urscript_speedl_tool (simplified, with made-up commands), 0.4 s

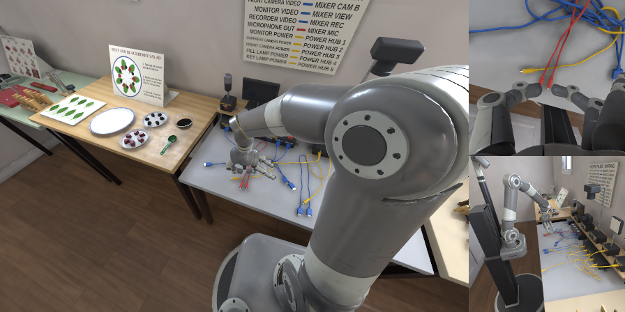R 46 626 396, 5 100 0, 100 -5 -4, 15, tips 0 -21 158, 30 125 157, 0 18 160, -30 123 159. Base. Head 16 52. Camera 701, 0 79 62, 100 0 0

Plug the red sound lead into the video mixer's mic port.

speedl(in_tool([-0.004, -0.005, 0.010, 0.00, 0.00, -0.04]), a=5)
rq_move(234)
set_thumb([0.000, 0.004, 0.000])
set_index([0.000, 0.000, 0.000])
set_middle([0.000, -0.003, 0.000])
set_ring([0.000, 0.002, -0.003])
set_base([0.000, 0.000, 0.000])
set_head([0.00, 0.00])
